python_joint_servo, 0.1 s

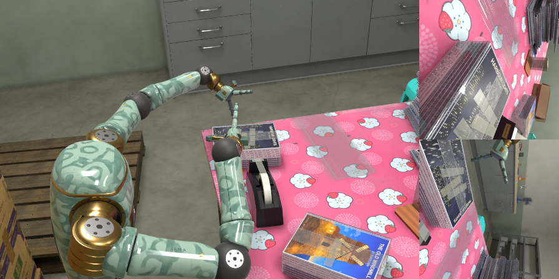R joints 79 11 -57 108 56 -50 17, 416 175 213, 32 91 -27, 7 26 96, 83, tips 0 -73 79, 0 73 80. L joints 79 76 -59 57 -49 67 -75, 492 455 121, 68 -50 -54, 34 -44 83, 83, tips 0 73 79, 0 -73 80. Torso joints 229. Camera 240 -869 873, 8 84 -54, 99 -14 -7
right.servo_j([1.387, 0.191, -1.003, 1.879, 0.978, -0.881, 0.303])
right.gripper.move(0.083)
right.move_thumb(0.000, -0.073, 0.079)
right.move_index(0.000, 0.073, 0.080)
left.servo_j([1.377, 1.328, -1.036, 0.992, -0.862, 1.161, -1.302])
left.gripper.move(0.083)
left.move_thumb(0.000, 0.073, 0.079)
left.move_index(0.000, -0.073, 0.080)
torso.move(0.229)

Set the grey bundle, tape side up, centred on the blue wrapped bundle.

right.servo_j([1.372, 0.079, -1.084, 1.732, 0.880, -0.764, 0.179])
left.servo_j([1.360, 1.270, -0.993, 0.821, -0.738, 1.306, -1.427])
left.move_thumb(0.000, 0.072, 0.079)
